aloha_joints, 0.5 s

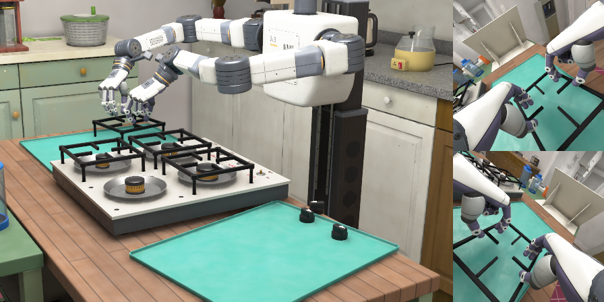R joints 81 79 -89 103 100 -43 -5, 533 -354 82, -3 18 -98, 90 43 5, 29, tips 15 24 124, 24 68 125, 6 69 125, -10 40 66, -22 39 60. L joints 82 -11 -92 81 43 -80 96, 510 -237 82, 3 -17 -98, -100 7 -4, 29, tips 15 -25 124, 23 -69 125, 6 -69 125, -10 -40 66, -21 -39 59. Torso joints 641. Base. Camera 1373 1685 628, -50 -81 -30, -85 52 1
[1.438, -0.195, -1.601, 1.422, 0.745, -1.402, 1.671, 0.30, 0.015, -0.025, 0.124, 0.023, -0.069, 0.125, 0.006, -0.069, 0.125, -0.010, -0.040, 0.066, -0.021, -0.039, 0.059, 1.418, 1.383, -1.560, 1.791, 1.745, -0.756, -0.088, 0.30, 0.015, 0.024, 0.124, 0.024, 0.068, 0.125, 0.006, 0.069, 0.125, -0.010, 0.040, 0.066, -0.022, 0.039, 0.060, 0.641, 0.000, 0.000, 0.000]

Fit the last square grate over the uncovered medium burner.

[1.408, -0.190, -1.619, 1.412, 0.716, -1.375, 1.680, 0.12, 0.015, -0.034, 0.124, 0.024, -0.058, 0.126, 0.006, -0.060, 0.125, -0.010, -0.040, 0.066, -0.022, -0.040, 0.059, 1.390, 1.367, -1.571, 1.784, 1.728, -0.731, -0.091, 0.15, 0.015, 0.031, 0.124, 0.024, 0.059, 0.125, 0.006, 0.061, 0.125, -0.010, 0.041, 0.065, -0.021, 0.039, 0.060, 0.641, 0.000, 0.000, 0.000]
